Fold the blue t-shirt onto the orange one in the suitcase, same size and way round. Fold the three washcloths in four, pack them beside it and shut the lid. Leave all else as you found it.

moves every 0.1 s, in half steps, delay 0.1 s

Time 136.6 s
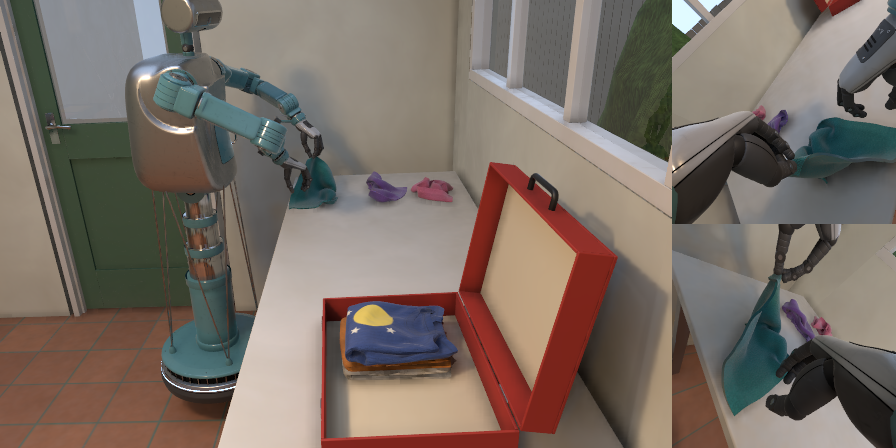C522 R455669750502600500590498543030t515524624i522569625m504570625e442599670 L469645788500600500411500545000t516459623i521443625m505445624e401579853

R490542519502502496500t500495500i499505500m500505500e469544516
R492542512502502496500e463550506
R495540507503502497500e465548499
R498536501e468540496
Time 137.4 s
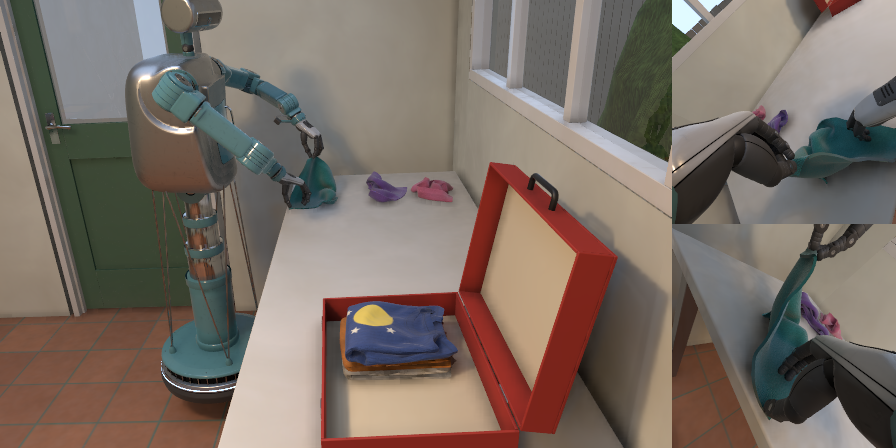C522 R453683754505600502591495541042t514518624i521575625m504575625e430614672 L469645788500600500411500545000t516459623i521443625m505445624e401579853

hold
Rt502500501
hold
hold
R503510497
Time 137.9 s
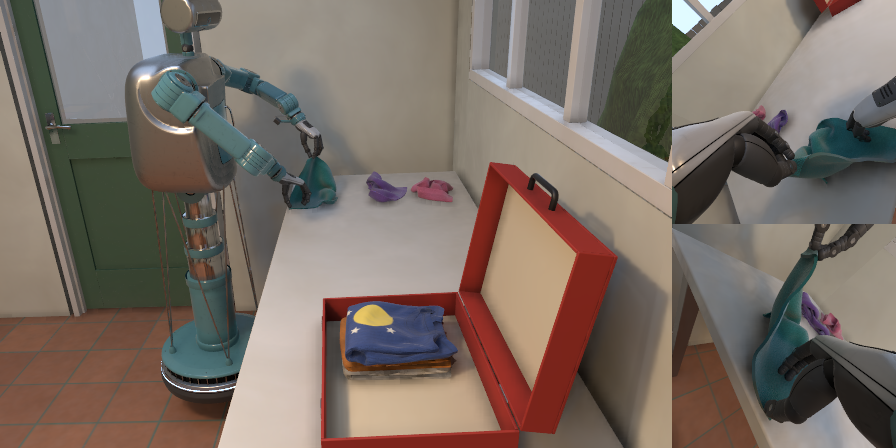C522 R453683754504600502591495542041t514519624i521575625m504575625e430614672 L469645788500600500411500545000t516459623i521443625m505445624e401579853

R504512499500500497500t502509499i500495500m500497500e489510499
R506512500502500496500t502518497i500489499m500494499
R507512499t503525494i500486497m500492498
R508510501502502496500t503522494i500487497m500492498
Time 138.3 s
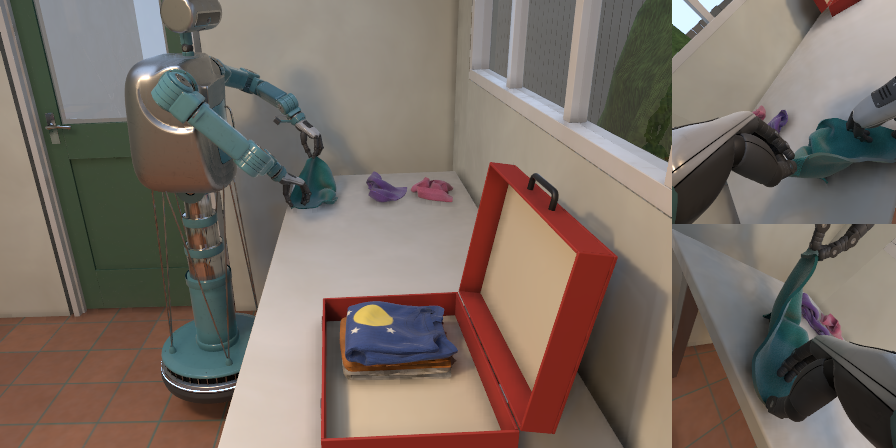C522 R454684754505600503591494542019t515533622i521566624m504569624e429615672 L469645788500600500411500545000t516459623i521443625m505445624e401579853

R507506502i500490498m500493499e489512499
R504504502502500496500t501507499i500493499m500495500e489510499
R503504500502500496500t500506499i500494499m500495500
R506504500502500496500t500508498i500493498m500496500
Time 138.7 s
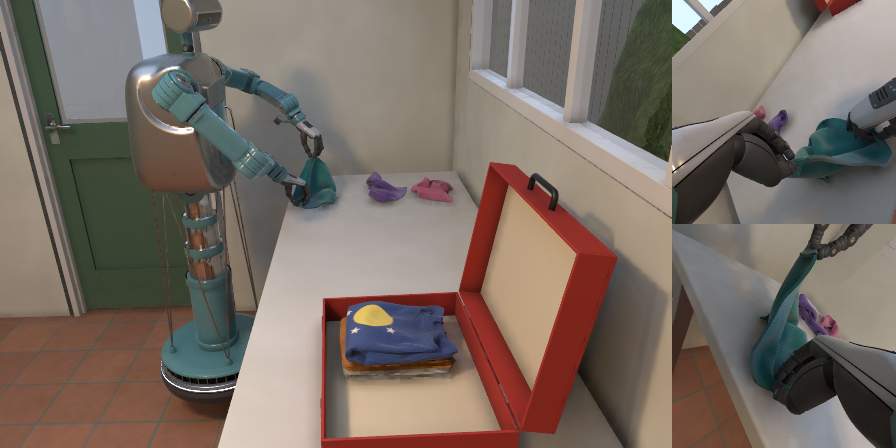C522 R455684755508600504591491541004t517542620i521560623m504563623e427617672 L469645788500600500411500545000t516459623i521443625m505445624e401579853

R506504500502500496500t500509497i500491497m500495499
R506504500502500496500t500509497i499490497m500495499
R504504502502500496500t500510497
R504504502502500493500
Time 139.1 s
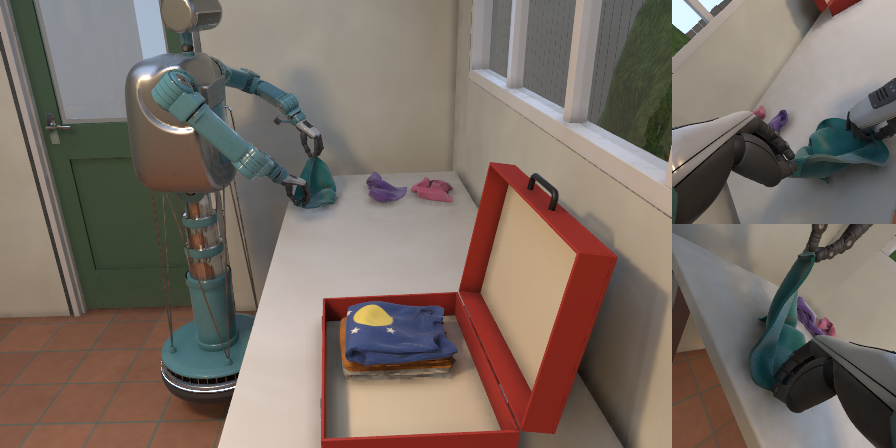C522 R456684755511599505590488541002t517543620i521560624m504560623e427617672 L469645788500600500411500545000t516459623i521443625m505445624e401579853

R506504500503500492500t501511496i500488496m500495499
hold
Rt501511496i500487496
Rt500512495m500495498
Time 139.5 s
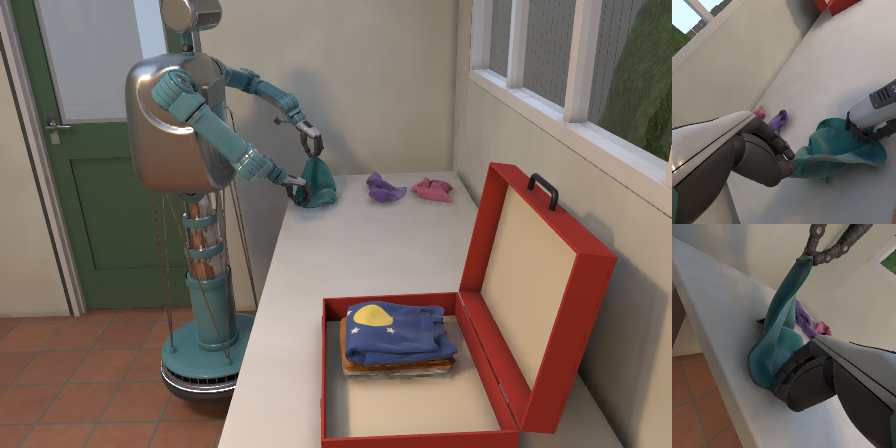C522 R457684756515599507590483541001t517543621i521560625m504558624e426617672 L469645788500600500411500545000t516459623i521443625m505445624e401579853

hold
Ri500487495m500494498
hold
hold
Rt500513495
hold
Ri499486495
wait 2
R505488488498500501500m501494498 L503490495
R513470476497500505500 L507478489500498500500
R519454470497500508500t500514495 L510472484500496500500
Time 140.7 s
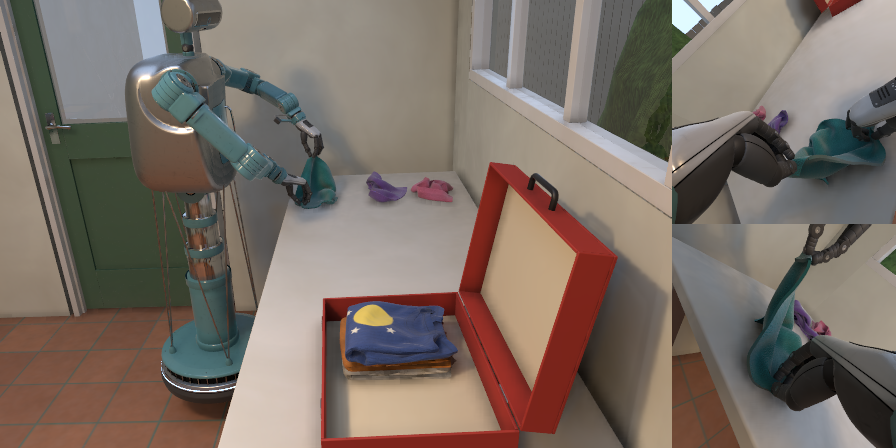C522 R458682754514599506590484541001t518543621i522560625m504558624e427617671 L469644788500600500410500544000t516459623i521443625m505445624e401579853

R518446469497500508500t500514494 L510470481
R520440465497500508500i498485494m500494497e534466463 L509470479500498500500
R520436462497500508500t500515494e536462462 L508468475500498500500
R522432461497502508500e532462460 L508466469500498500500
